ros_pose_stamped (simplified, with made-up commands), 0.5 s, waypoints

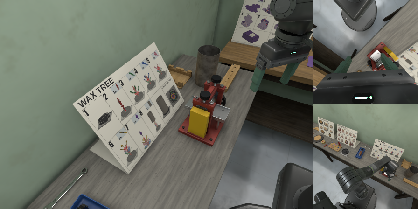R 306 -173 278, 0 0 -100, 65 76 0, 90. Camera 326 355 626, 42 -59 -69, -84 -54 -5
pose: {position: {x: 0.3056, y: -0.1731, z: 0.2782}, orientation: {x: 0.349, y: 0.937, z: 0.002, w: 0.001}}
gripper: {position: 0.0896}

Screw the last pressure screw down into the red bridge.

pose: {position: {x: 0.2778, y: -0.1626, z: 0.2824}, orientation: {x: 0.201, y: 0.979, z: 0.000, w: 0.002}}
